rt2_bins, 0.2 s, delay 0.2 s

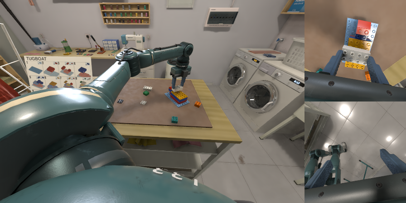R 302 -413 229, 0 0 -100, 0 -100 0, 110. L 593 334 116, -2 0 -100, 94 -34 -2, 57. Base. Head 45 41. Camera 89 59 463, 53 53 -66, 71 -71 0

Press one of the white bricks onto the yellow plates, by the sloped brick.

0 128 128 128 128 128 128 0 129 129 127 128 128 128 147 128 128 128 128 128
